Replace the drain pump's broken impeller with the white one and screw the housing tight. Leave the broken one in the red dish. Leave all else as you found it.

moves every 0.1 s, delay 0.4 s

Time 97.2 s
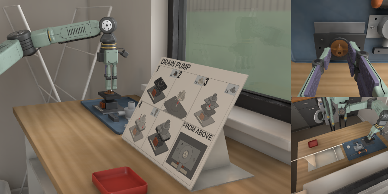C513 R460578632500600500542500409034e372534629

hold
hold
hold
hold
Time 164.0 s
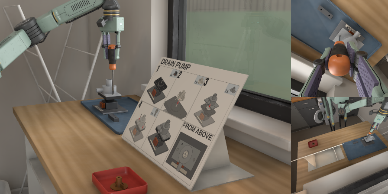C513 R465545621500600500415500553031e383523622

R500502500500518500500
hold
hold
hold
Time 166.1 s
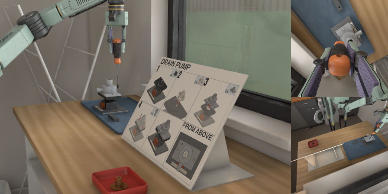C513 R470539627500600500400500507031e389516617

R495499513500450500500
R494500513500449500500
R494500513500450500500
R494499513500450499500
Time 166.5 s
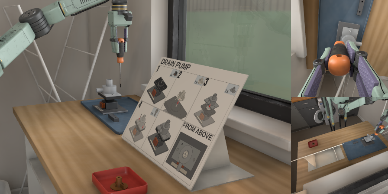C513 R472539632500600500422500438031e391514614

R494499513500449499500
R493500511500450500500
R492500509500450500500
R490501507500449500500
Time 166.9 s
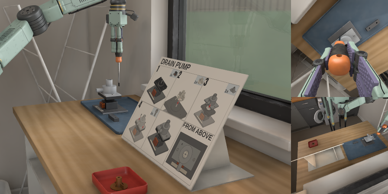C513 R470539637500600500475500403031e389511614

R488501504500449500500e487498503
R487501502500449500500e485501505
R486501501499449500500e485500505
R486501501499451500500e486499504
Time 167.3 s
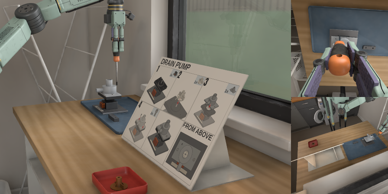C513 R467539642500600500546500411031e387509613

R487501501499455500500e486500504
R491501501500466500500e490500503
R494500501500478500500e494500502
R497500500500489500500
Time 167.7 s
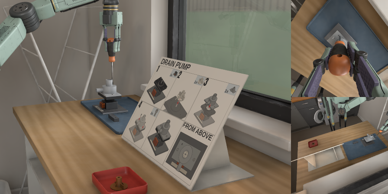C513 R461540643500600501597500475031e381509615

R499500500
hold
hold
R497502499
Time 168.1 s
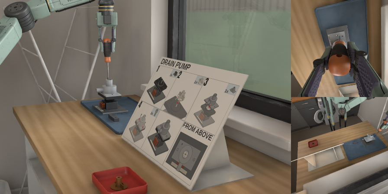C513 R457540644500600500597499525031e376508616

R495505498e494506505
R495507498e494510508
R497507499499500501500e497509506
R498506500e498506504
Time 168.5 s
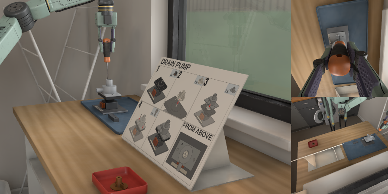C513 R457540644500600500596499528031e376508616

R499505500
R500504500
R500503500500504500500
R500503500500522500500
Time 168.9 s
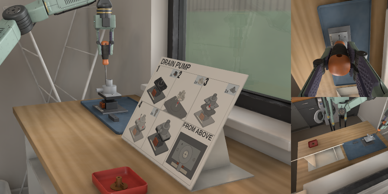C513 R455543643500600500596500528031e374511618

R500503501500543500500
R501503501499553500500
R501503501499556500500
R501503500500556500500
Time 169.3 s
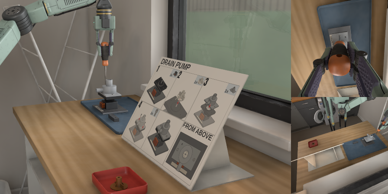C513 R455544643500600500597500523031e373512619

R501503500500557500500e501507503
R501503500500556500500
R501503500500556500500
R501503500500557501500
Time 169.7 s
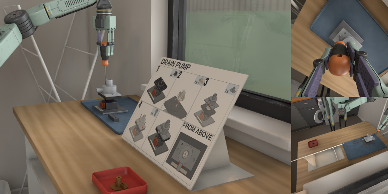C513 R455544643500600500591500459031e374516621

R501502501499557501500
R501503501499556500500
R500503500500556500500
R500503499500555500500
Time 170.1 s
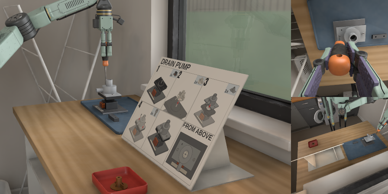C513 R455544643500600501522500402031e375518622

R501503500500557500500e501504502
R501503500500557501500
R501503500500555500500e498498500
R500503500500557500500e497497500
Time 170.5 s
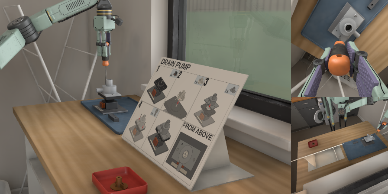C513 R455544643500600500453500412031e376522623

R500503500500557500500
R500503500500557500500
R500503500500556501500
R500503500500557500500e500504502
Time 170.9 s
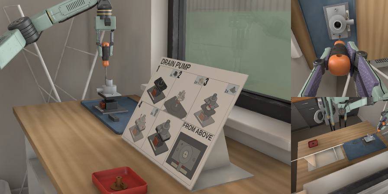C513 R455544643500600500402500482031e377522624

R500502500500554500500
R500502500500534500500
R501502500500513500500
hold
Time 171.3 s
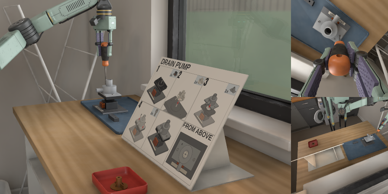C513 R455544643500600500420500560031e377523624

Re498497499
hold
hold
R501499500500496500500
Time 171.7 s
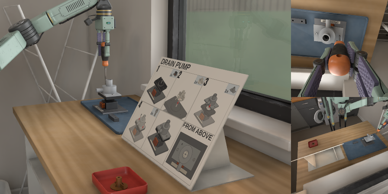C513 R455544643500600500450500587031e377524624

R501497500499488500500
R500496500500469500500
R500497500500452500500
R500499500500443500500
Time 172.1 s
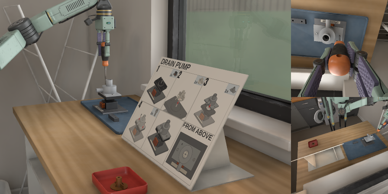C513 R455544643500600500450500586031e377523624

R500500500500440499500
R500500501500439499500
R500499501500440500500
R501500501500440500500
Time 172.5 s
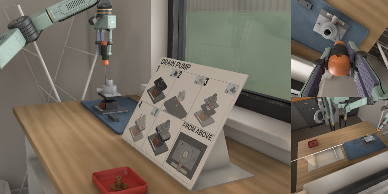C513 R455543643500600500414500551031e377521623

R501500500500440500500
R500499500500441500500
R499499501500441499500e495487494
R499500501500439499500
